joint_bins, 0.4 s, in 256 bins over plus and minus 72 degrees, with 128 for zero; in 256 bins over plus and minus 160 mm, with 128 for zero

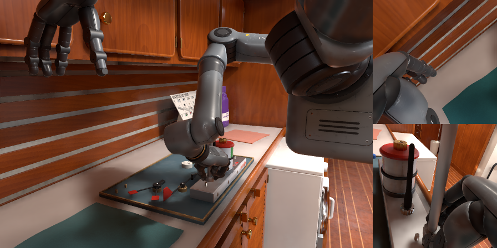R joints 102 13 -107 108 115 -98 -119, 360 -43 90, 29 -37 -89, -61 -78 12, 15, tips 16 29 123, 25 60 124, 6 63 125, -14 43 56. L joints 61 139 -39 141 114 -53 35, 429 335 397, 0 0 -100, -100 0 0, 96, tips 17 13 122, 29 -106 123, 6 -107 125, -18 -107 121. Torso joints 763. Base. Camera 48 630 390, 49 -85 -20, -87 -50 -1

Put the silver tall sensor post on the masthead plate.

128 121 125 122 130 124 131 2 128 128 128 128 128 128 128 128 128 128 128 128 128 128 128 128 128 128 128 255 128 128 128 128 128 128 128 128 128 128 128 128 128 128 128 128
